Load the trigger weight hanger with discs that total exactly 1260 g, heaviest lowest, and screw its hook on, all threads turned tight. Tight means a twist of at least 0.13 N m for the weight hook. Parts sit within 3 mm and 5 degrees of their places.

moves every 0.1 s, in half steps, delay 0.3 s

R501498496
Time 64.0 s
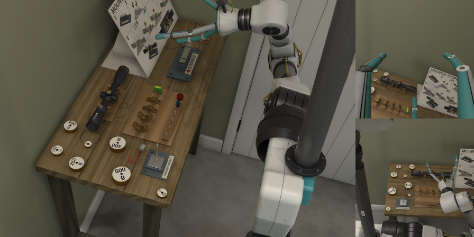C548 R508679503408529526531514594175t500404700i583548700m417548700e609727526

hold
R500498494
R496498491498498500500
R491500485496496501500e491516496
R486502480492494500500e478520499
R482506475489494501500e474522498
R477508469488492499500e469520501
R474510465488490499500e467518498
R469508457485488501500e461520499
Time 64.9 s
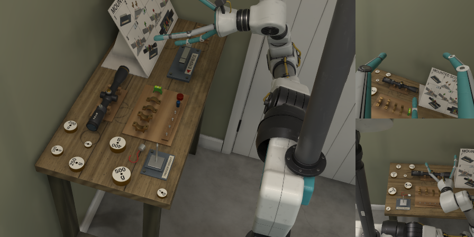C548 R506680501407530523529518594175t500404700i583548700m417548700e607727527

R467510451484486500500e455518497
R463510441482484500500e447520499
R461512435480484497500e440518502
R458512428481482495500e435514503
R458512422481480495500e432510500
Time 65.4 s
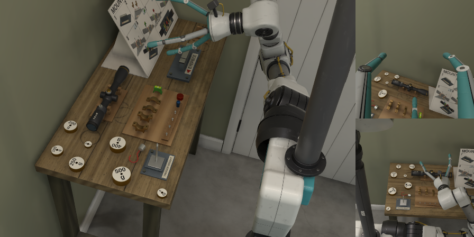C548 R500683492406532512522527594175t500404700i583548700m417548700e600728528

R460510414481478493500e430502499
R459510407482478491500e426500500
R462510402482478489500e422494499
R464512396483478487500e420490499
R467516393484478488500
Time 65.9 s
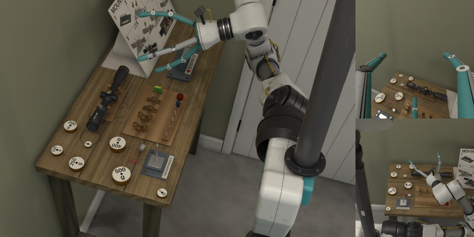C548 R492686476407537496511539591175t500404700i583548700m417548700e588726529

R471516392487480486500
R476520391490480483500e429466497
R481522392490482481500e435454498
R487526396493484480500e441448498
R492530401497486479500e447442497
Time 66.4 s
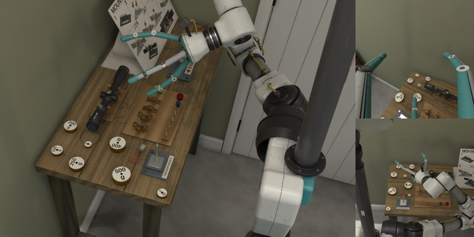C548 R486689457412543480503547588175t500404700i583548700m417548700e574722529

R496534408499488477500e453436497
R500536416501490478500e462432497
R502540424504494476500e466428498
R504542435506496477500e472426495
R505544446508500477500e479424495
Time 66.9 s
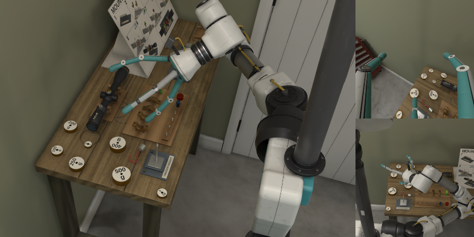C548 R484697436422555470502550587175t500404700i583548700m417548700e557707527

R507546456509502480500e487426495
R508546467509506480500e491424494
R508546477511508480500e495426495
R507544487511510482500e499430489
R507542496513510483500e502434490
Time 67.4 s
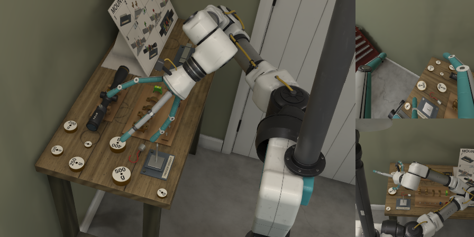C548 R485707426431567473509545589175t500404700i583548700m417548700e550692525

R506538501512512484500e506438493
R507534506512512486500
R506530510511514488500e512446495
R505528514509514490500e516450494
R504522516508514492500e518452494
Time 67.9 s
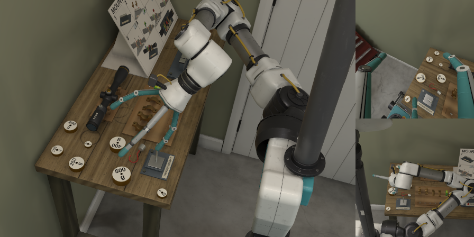C548 R487716426438577484520536591175t500404700i583548700m417548700e548678522

R505518514508512492500e515462498
R505514512508510494500e511470497
R503512511505508495500e513482499
Re514488501
R503504505502504499500
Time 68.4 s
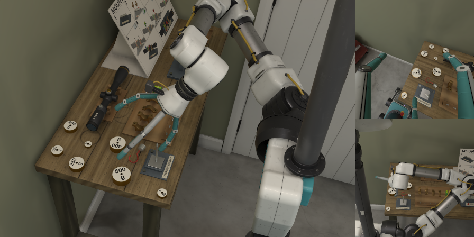C548 R488722430442581493530529591175t500404700i583548700m417548700e549668520

hold
hold
hold
hold
hold
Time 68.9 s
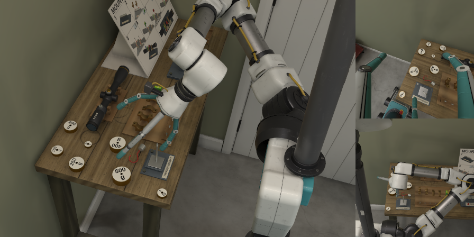C548 R488723431443582496533527590175t500404700i583548700m417548700e550666520

hold
R501496494
hold
hold
R503496495
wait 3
R499502498500500498500t500503500i498499500m502499500
R497506497501500496500t500508500i493496500m507496500
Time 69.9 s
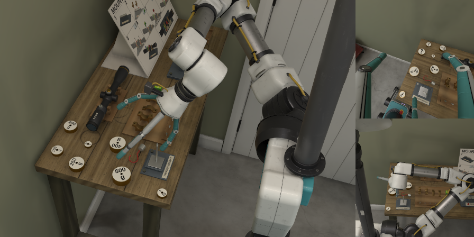C548 R488723431443582496533527590175t500404700i583548700m417548700e549665519

R497510497501500494500t500512500i490494500m510494500
R495512497500500492500t500511500i490494500m510494500
R495514497500500490500t500511500i490495500m509495500
R495516497500500490500t500511500i490495500m510495500
R493520496501500488500t500511500i491495500m509495500
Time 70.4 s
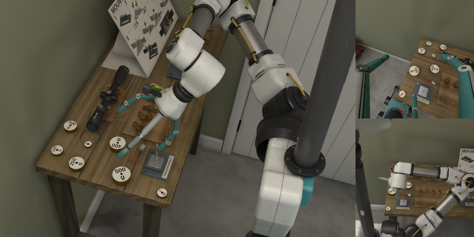C548 R488724431445583497534526590155t500416700i573542700m427542700e548666519

R491520496501500486500t500511500i491494500m509495500
R491522496501500486500t500511500i491494500m509494500
R489524495502500484500t500511500i490494500m509494500
R489526495502500484500t500511500i490495500m510494500
R489528495500500482500t500511500i490494500m510495500
